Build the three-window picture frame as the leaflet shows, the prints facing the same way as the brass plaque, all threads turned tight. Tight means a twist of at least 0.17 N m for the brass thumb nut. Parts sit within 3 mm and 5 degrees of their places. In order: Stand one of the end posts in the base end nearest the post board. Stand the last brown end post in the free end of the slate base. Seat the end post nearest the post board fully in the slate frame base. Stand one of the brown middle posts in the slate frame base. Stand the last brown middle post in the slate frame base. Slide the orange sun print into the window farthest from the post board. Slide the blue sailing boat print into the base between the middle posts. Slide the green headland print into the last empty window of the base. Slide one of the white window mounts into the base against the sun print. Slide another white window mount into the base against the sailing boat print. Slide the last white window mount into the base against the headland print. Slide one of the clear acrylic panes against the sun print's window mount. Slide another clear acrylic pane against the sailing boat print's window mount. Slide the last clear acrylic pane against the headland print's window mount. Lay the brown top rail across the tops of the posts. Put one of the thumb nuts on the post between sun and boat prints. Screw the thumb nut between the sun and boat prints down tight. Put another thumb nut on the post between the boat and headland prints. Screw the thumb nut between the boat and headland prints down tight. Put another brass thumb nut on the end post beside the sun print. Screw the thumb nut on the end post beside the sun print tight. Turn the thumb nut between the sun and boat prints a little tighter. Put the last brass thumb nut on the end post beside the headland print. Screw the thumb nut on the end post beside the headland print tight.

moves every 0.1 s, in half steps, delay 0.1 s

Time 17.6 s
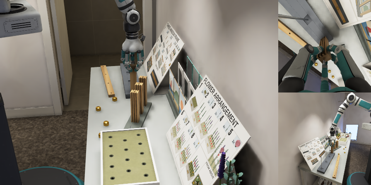C527 R490657631500600500508500400029t500481647i521495650m511521648r486520650l477493650e441507614

R498502498498500502500
R498506498
R498508498
R498508498t500501499
hold
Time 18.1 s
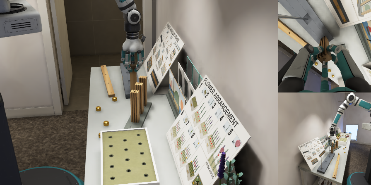C527 R490658631499600499508499400029t500480647i521494650m511521648r487520649l477493650e441507614

R498498498m498495498
Rt500504499
Rt500506498
Rt500508498r500496499
hold
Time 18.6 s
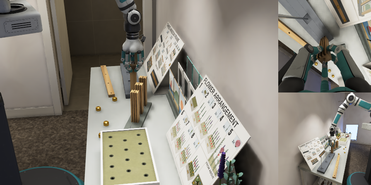C527 R490658631499600499508499400028t500480647i521494650m511521648r487520649l477493650e441507614

hold
hold
R498496498t500502498
R498496500502500500500t500502497m498495498
R498496500504500503500t500501497
R498498500503500505500t500504496
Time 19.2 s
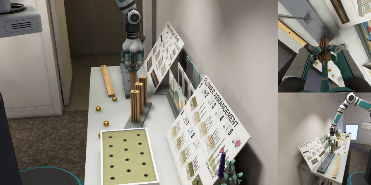C527 R490657631498600500508500400029t500480647i521495650m510521648r486520650l477493650e441507614

R498498500503500505500t500506496
Rt500508497
R500498500498500498500
R500498500495500493500
R498498498495500493500t500502501
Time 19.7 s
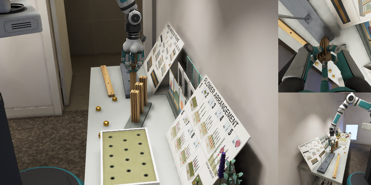C527 R490657631499600499508499400028t500481646i521495650m510521648r486520650l477493650e441507614

R498498498495500493500t500503502
R500498498495500493500t500504501m498495498
Rt500506499
R500498498t500507496
Rt500506495
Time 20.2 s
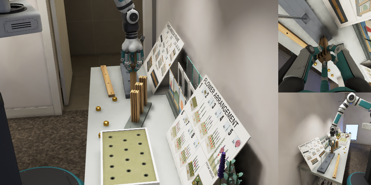C527 R490658631503600497508496400028t500481648i521495650m509521648r486520650l477493650e441507615

R500500498504500503500
R500498500505500507500
R498498498505500507500
R498498498505500507500
R498498500505500505500
